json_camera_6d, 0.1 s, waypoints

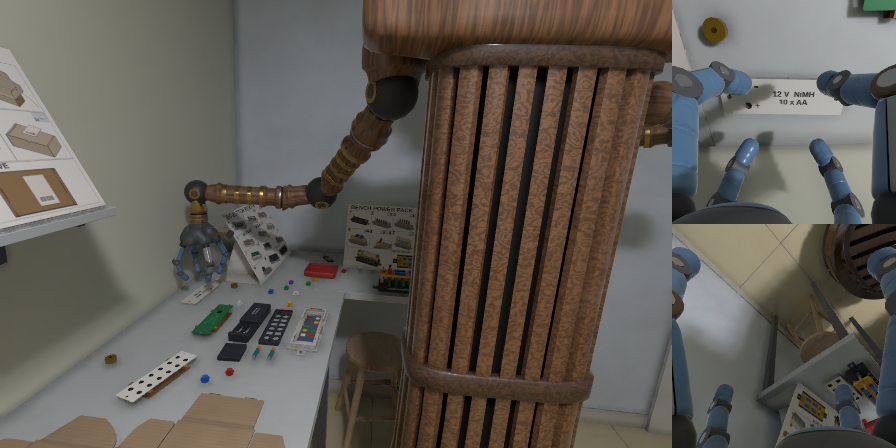R 738 11 1259, -4 97 23, -100 -6 8, 195, tips 0 -110 179, 109 0 179, 0 109 179, -109 0 179. L -467 169 1267, -1 98 22, 60 18 -78, 94, tips 0 57 179, 56 0 179, 0 -56 179, -57 0 179. Base. Camera 553, 4 -97 -23
{"right": {"position": [0.738, 0.011, 1.259], "rotation": [-0.086, 0.221, -0.971, -0.996, -0.057, 0.075], "gripper": 0.195, "thumb": [0.000, -0.110, 0.179], "index": [0.109, 0.000, 0.179], "middle": [0.000, 0.109, 0.179], "ring": [-0.109, 0.000, 0.179]}, "left": {"position": [-0.467, 0.169, 1.267], "rotation": [0.798, -0.119, 0.590, 0.602, 0.182, -0.777], "gripper": 0.094, "thumb": [0.000, 0.057, 0.179], "index": [0.056, 0.000, 0.179], "middle": [0.000, -0.056, 0.179], "ring": [-0.057, 0.000, 0.179]}, "base": [0.000, 0.000, 0.000]}

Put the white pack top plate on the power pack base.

{"right": {"position": [0.739, 0.011, 1.259], "rotation": [-0.085, 0.220, -0.972, -0.996, -0.059, 0.074], "gripper": 0.195, "thumb": [0.000, -0.110, 0.179], "index": [0.109, 0.000, 0.179], "middle": [0.000, 0.109, 0.179], "ring": [-0.109, 0.000, 0.179]}, "left": {"position": [-0.477, 0.207, 1.277], "rotation": [0.810, -0.105, 0.577, 0.586, 0.207, -0.784], "gripper": 0.095, "thumb": [0.000, 0.057, 0.179], "index": [0.057, 0.000, 0.179], "middle": [0.000, -0.057, 0.179], "ring": [-0.057, 0.000, 0.179]}, "base": [0.001, 0.000, -0.001]}
